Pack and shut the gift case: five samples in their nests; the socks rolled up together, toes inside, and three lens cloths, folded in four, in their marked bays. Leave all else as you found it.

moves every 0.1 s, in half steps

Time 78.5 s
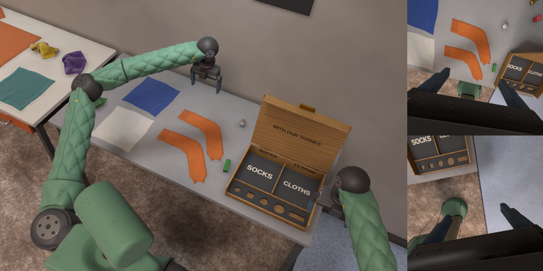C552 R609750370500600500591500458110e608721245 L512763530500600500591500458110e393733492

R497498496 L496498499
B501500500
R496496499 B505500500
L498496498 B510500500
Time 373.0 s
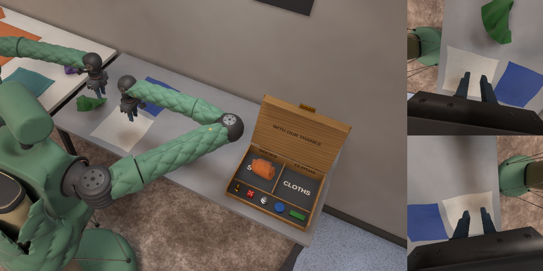C552 R425814529500600500458500409025e535755464 L379814567500600500542500591024e256750577

B501508500
hold
hold
hold
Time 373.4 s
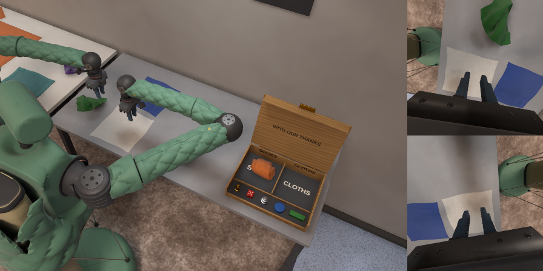C552 R425814529500600500458500409025e533755465 L379814567500600500542500591024e254750578

hold
R495510495 L494510491
R491522488 L489522478
R486540480500502500500 L484540460500502500500
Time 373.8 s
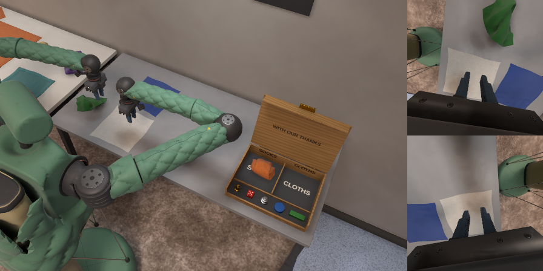C552 R423818528500600500458500409025e533757466 L377818564500600500542500591024e253751578

R481552475 L478552452
R478564472500502500500 L474564444500502500500
R478568472500502500500e495540513 L474568442500504500500e496534501
R475572468500504500500e495542517 L471572439e492534500
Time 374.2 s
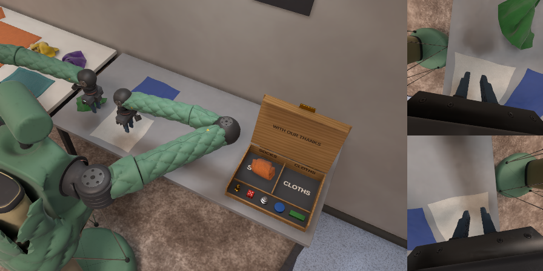C552 R419831523500600500456500410025e532764469 L372831553500600500544500590024e250758577

R475570470e491544516 L471570439500502500500e498522500
R476572472 L472574443500502500500e498544500
R481572475500502500500 L478572452500504500500
R488576480 L484576462
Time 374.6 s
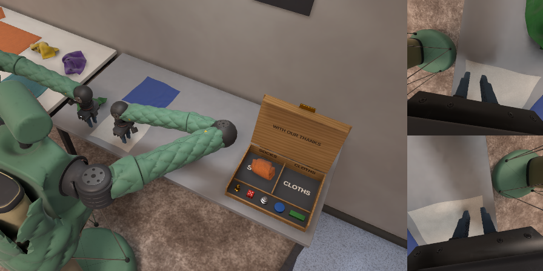C552 R414847518500600499455500411025e530773472 L367847542500600500546500589024e249765577

R493576487 L491572477
R497556495 L498556490
R499538496 L501538496
R499518496 L500518498
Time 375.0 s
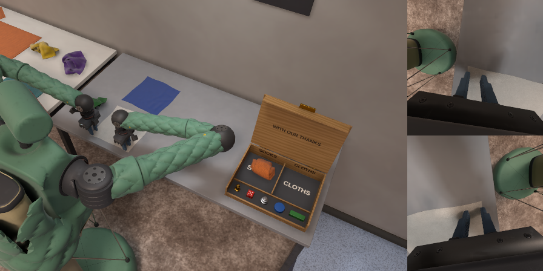C552 R414859517500600499454499411025e529782472 L366859541500600500546500589024e250773577

hold
L500496498
hold
hold
hold
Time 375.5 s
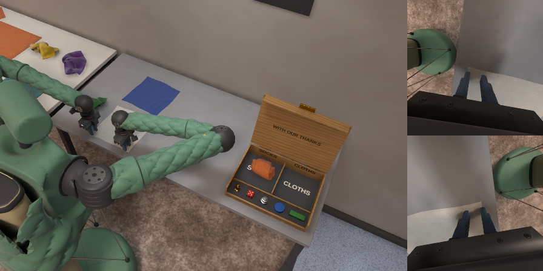C552 R414859517500600500454500411025e529782472 L366859541500600500546500589024e249774577

hold
L500498500
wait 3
R502500498 L502498498
R502502498 L502500498
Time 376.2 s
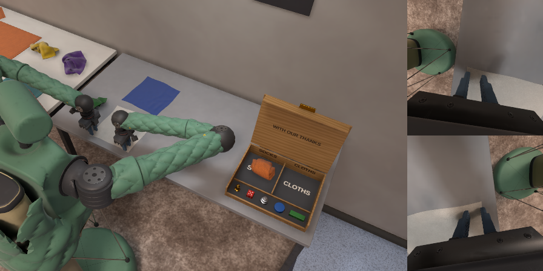C552 R414859517500600500454500411025e529782472 L366859541500600500546500589024e249774577

R500506498 L502504498e509496504
R500508498e498502502 L500506498e509500504
R500508498 L500506498
R502506498 L499506496
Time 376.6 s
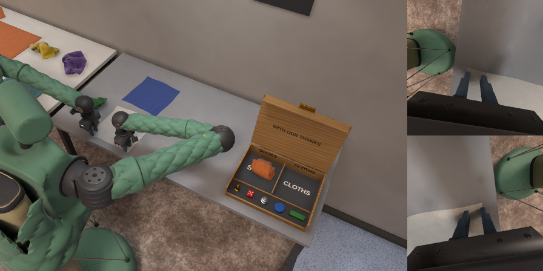C552 R414861517500600500454500411025e529783473 L366860541500600500546500589024e250774578

R500504498 L502506498
R500502498 L502504498
R502502498500500500497
R502502498500500500496
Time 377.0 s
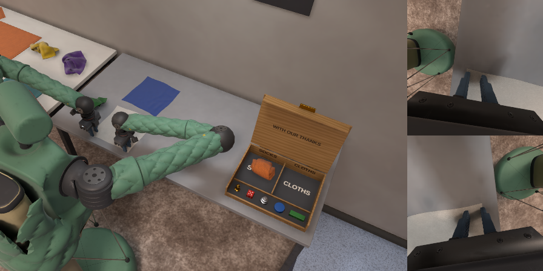C552 R414861517500600500454500411025e528783473 L366861541500600500546500589024e250774578

R502502498500500500508
hold
hold
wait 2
R500502498500500500497 L502500498500500500496
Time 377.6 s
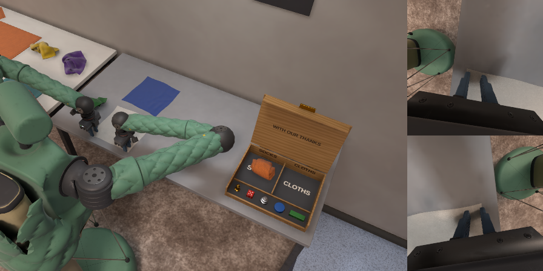C552 R414861517500600500455500411023e528783473 L366861541500600500546500589024e250774578

hold
hold
L500502498
R502502498500500500497 L500502498500500500497
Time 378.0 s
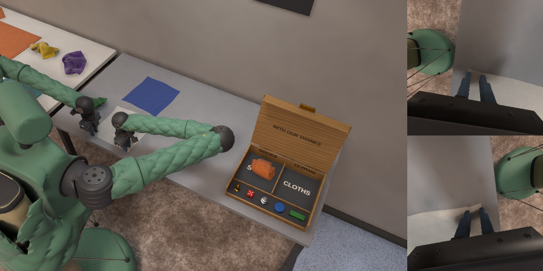C552 R414861517500600500455500411020e528783473 L366861541500600500546500589020e250774578

R502502498500500500497
R502502498500500500497
hold
R500502498500500500497 L500502498500500500496
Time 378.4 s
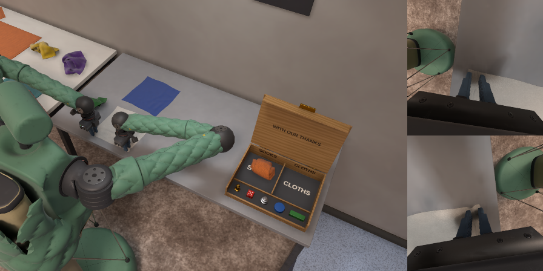C552 R414861517500600500455500411015e528783473 L366861541500600500546500589017e250774578

hold
hold
hold
R502502498500500502497 L502502498500500500496
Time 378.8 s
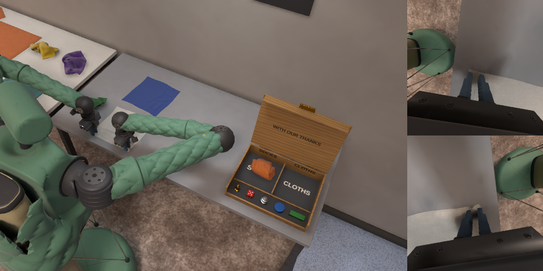C552 R414861517500600500455500411011e528783473 L366861541500600500546500589011e250774578

hold
hold
hold
R500502498500500500497 L500502498500500500497
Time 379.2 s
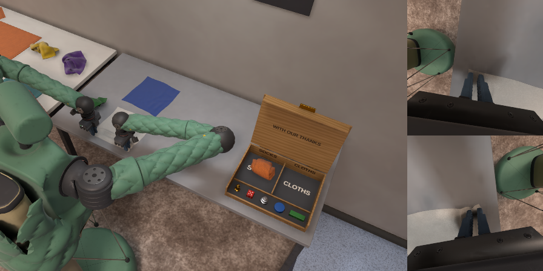C552 R414861517500600500455500411010e529783472 L366861541500600500546500589006e250774578

hold
hold
hold
R501502496500500500497 L500502498500500500497
R501502496500500500497
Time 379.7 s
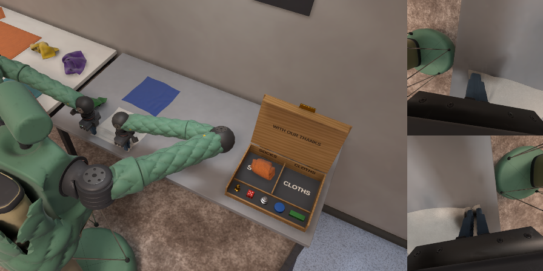C552 R414861517500600500455500411008e529783472 L366861541500600500546500589000e250774578

L500502498500500500507
hold
hold
hold
L499502496500500502495
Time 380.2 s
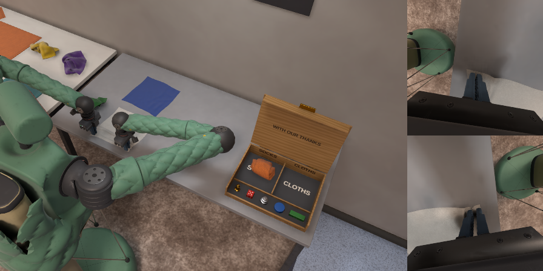C552 R414861517499600500455500411008e529783472 L366861541501600500546500589003e250774577

hold
hold
hold
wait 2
R502502498500500498503 L500500498
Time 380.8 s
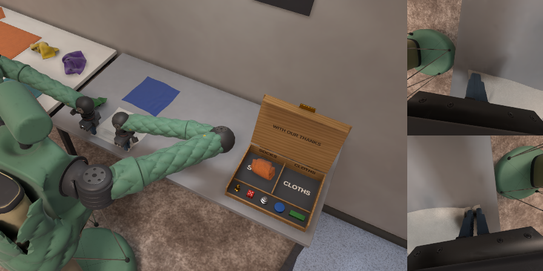C552 R414861517500600500455500411008e529783472 L366861541500600500546500589000e250774578

R502500498500500498510 L500498498500500500510
L500496498500500500509
R500498498500500500506 L502496498500500500516
R500496498 L502494498
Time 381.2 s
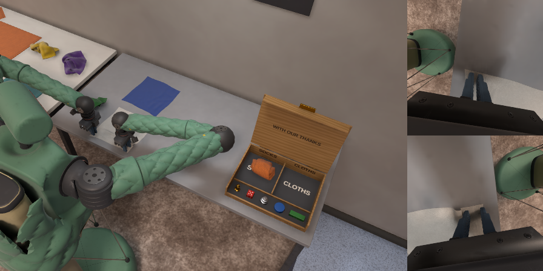C552 R414861517500600500455500411024e528783473 L366861541500600499546500589008e250774578

R500492498 L502492498500500500514
R502486498 L500486498
R502484498 L500484498
R499488496
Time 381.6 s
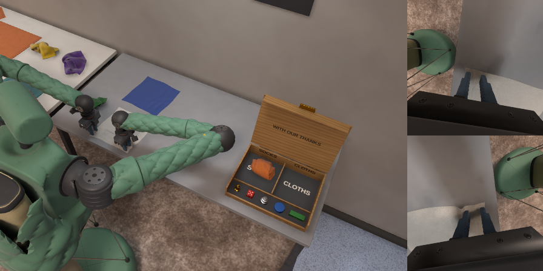C552 R414859517500600500455500411024e529782472 L366859541500600499546500589022e250773577

hold
R500498498 L502498498
hold
hold
hold
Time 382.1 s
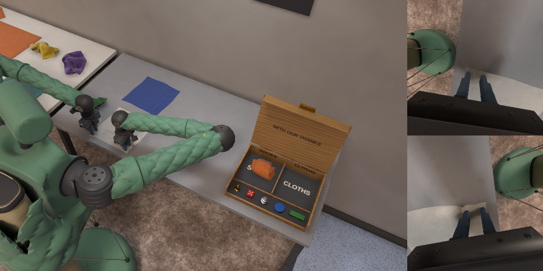C552 R414859517500600500455500411024e529782473 L366859541500600499546501589022e250773578

R502488498500500500504 L500488498502500500503
R502478500500500500509 L500478500502500500509
R503464504 L503462504
R503454505500500500505 L506452507500500500511
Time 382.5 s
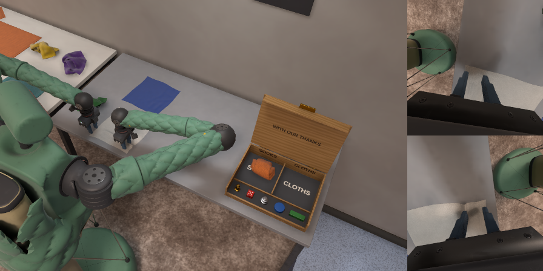C552 R414854518500600500455500411038e529780472 L366854542500600500546500589038e249771577

R507444513 L509444512e503470504
R512444520500500500504 L512446518500500500504
R516446529 L518446527
R519452535e504468497 L521452534
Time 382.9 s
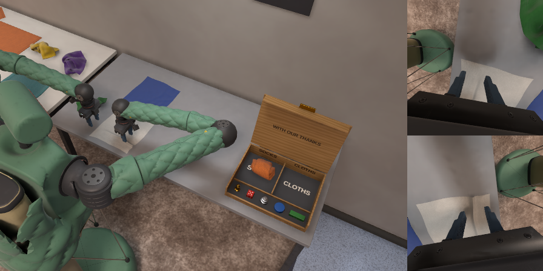C552 R416843523500600500455500411042e530773472 L369843547500600500546500589042e249765577

R521456541 L525454540e513476505
R521458543500500500505 L525458542500500500505e520474506
R523462544 L525460542
R525462544 L525462544
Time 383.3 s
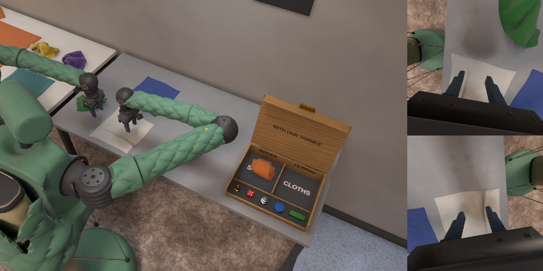C552 R421835532500600500455500411047e530766472 L374835556500600500546500589047e251760578

R522470538 L524468538
R518470537 L523470534
R513478526 L517478525
R510484516502500500503 L510484516500500500503
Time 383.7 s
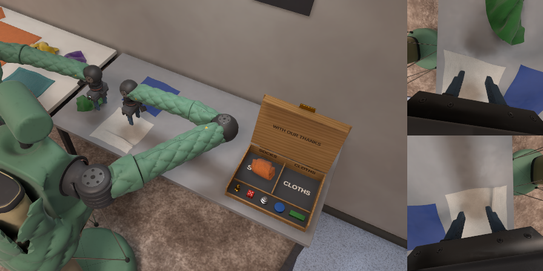C552 R425830539500600500455500411047e530764472 L378830563500600500546500589047e254758579

R506490507 L504490507
hold
hold
hold
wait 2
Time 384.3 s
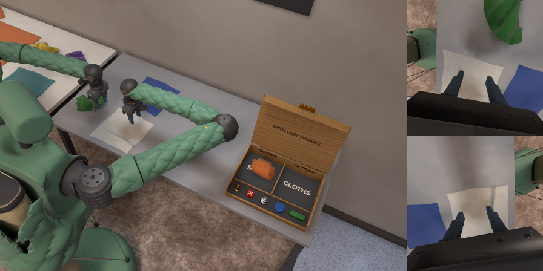C552 R425829540500600500455500411050e530763472 L378829564500600499546500589050e254757579

R499508494500502500500 L501508496
R498520492 L503518493
R500534488500504500500 L505534493500504500500
R499546486500504500500 L507544493
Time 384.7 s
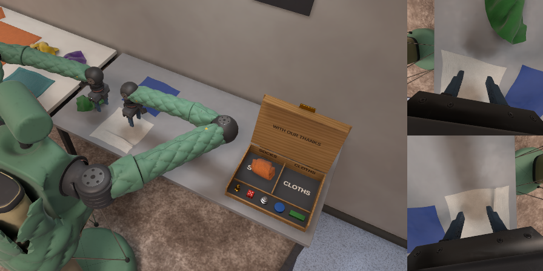C552 R425835538500600500453500412050e530766472 L379835563500600499547500588050e255759580

R499556484500506502500e500532500 L508554490502506500500e524528509
R498560482500506502500 L508560488502506500500e524528509
R499562484500506500500 L506562491500506500500e524528509
R499562486e496542503 L504562491500504500500e520534510
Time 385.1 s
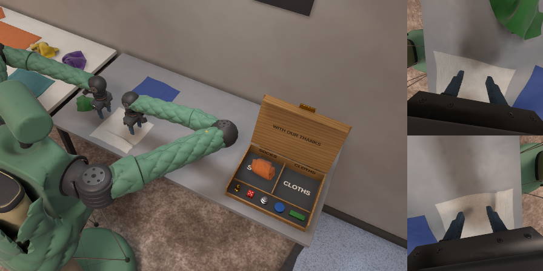C552 R424847536500600500449500414050e530772471 L380847561500600500551500586050e258765581

R498558490500502500500 L503558493
R498554492 L501554496
R500532498 L502534500
R500524498 L499524496
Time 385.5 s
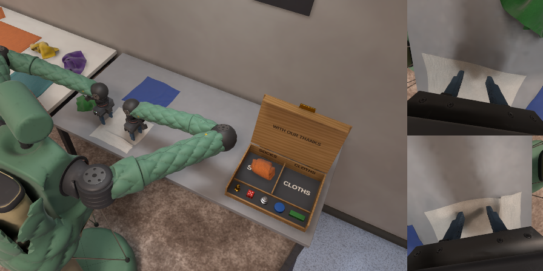C552 R424858535500600500449500414050e530779471 L381858561500600500551500586050e260770582

R500512498 L499510496
hold
hold
L502498498
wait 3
R500496500 L500496498
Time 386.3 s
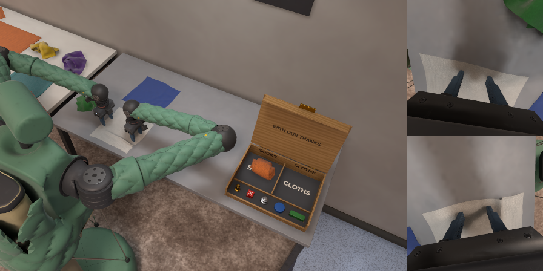C552 R424859535500600500449500414050e530780471 L381859561500600500551500586050e261771582

hold
hold
hold
R500500498 L500500498
R500502498 L500502498
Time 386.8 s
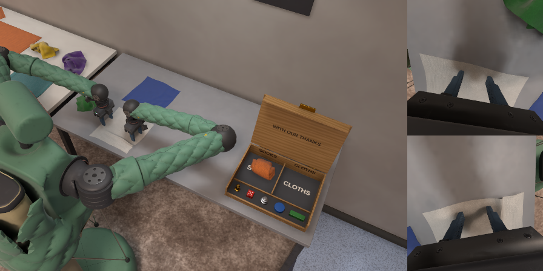C552 R424859535500600500449500414050e530780471 L381859561500600500551500586050e260771582

R500506498 L500504498
R500508498 L502506498
R499508496 L502508498
R500506498 L500508498
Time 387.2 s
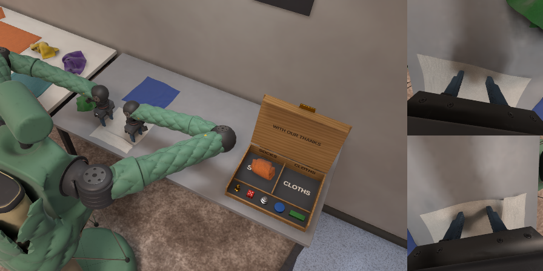C552 R424861535500600500449500414050e530781471 L381861561500600500551500586050e261772582

R500504498 L500506498
R500502498
R502502498
R502502498500500500497 L500502498500500500497
R500502498500500500490 L500502498500500500490
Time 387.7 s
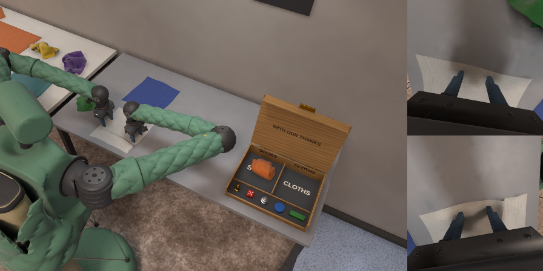C552 R424861535500600500449500414050e530781471 L381861561500600500551500586050e261773582

R500502498500500500490 L500502498500500500490
R500502498500500500509
L500502498500500500509
hold
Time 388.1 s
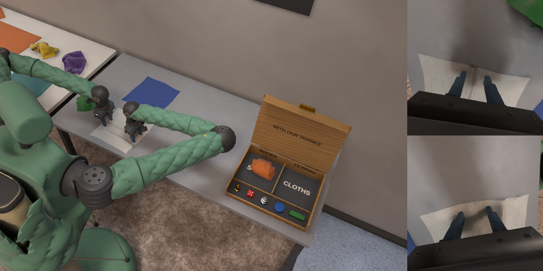C552 R424861535500600500449500414049e529781471 L381861561500600500551500586040e261773582

hold
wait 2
R502502498500500500496 L500502498500500500496
hold
hold
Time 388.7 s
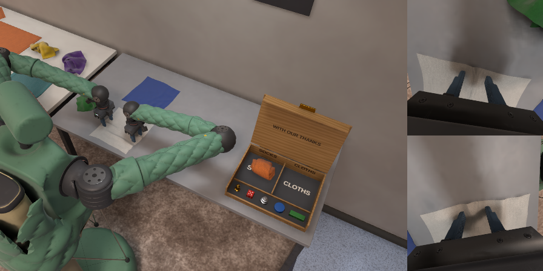C552 R424861535500600500449500414045e529781471 L381861561500600500551500586045e261773582

hold
R500502498500500500496 L500502498500500500496
hold
hold
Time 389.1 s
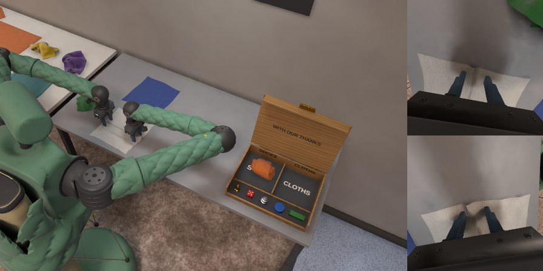C552 R424861535500600500449500414042e529781471 L381861561500600500551500586042e261773582

hold
R500502498500500500495 L500502498500500500495
hold
hold
hold
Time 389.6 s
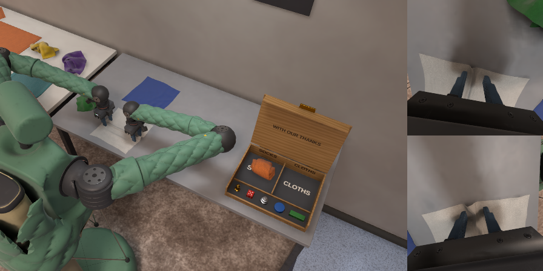C552 R424861535500600500449500414037e529781471 L381861561500600500551500586037e261773582

R500502498500500500496 L500502498500500500496
hold
hold
hold
R500502498500500502496 L500502498500500500496
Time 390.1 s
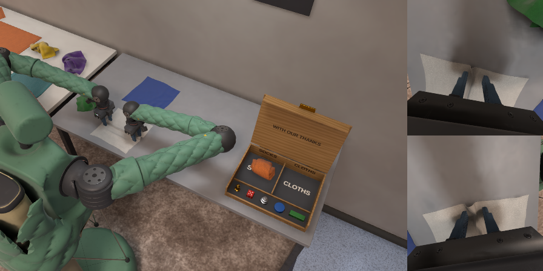C552 R424861535500600500449500414033e529781472 L381861561500600500551500586033e261773582

hold
hold
hold
R500502498500500500495 L500502498500500500495
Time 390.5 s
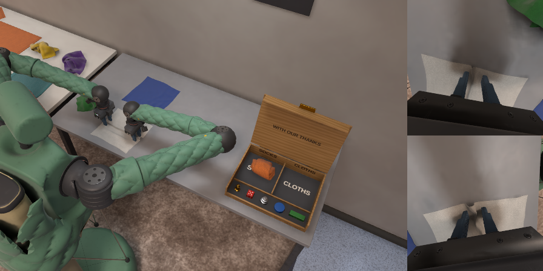C552 R424861535500600500449500414029e530781471 L381861561500600500551500586029e261773582

hold
hold
hold
R500502498500500500496 L500502498500500500496
hold
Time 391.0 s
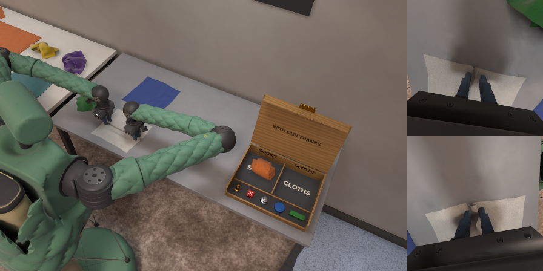C552 R424861535500600500449500414021e529781471 L381861561500600500551500586021e261773582

hold
hold
R502502498500500500496 L499502496500500500496
hold
hold
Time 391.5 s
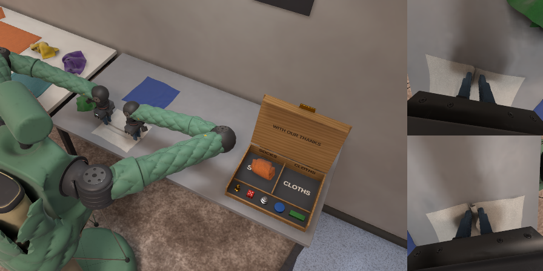C552 R424861535500600500449500414017e529781471 L381861561500600500551500586017e261773582

R500502498
R500502498500500500495 L500502498498500500495
hold
hold
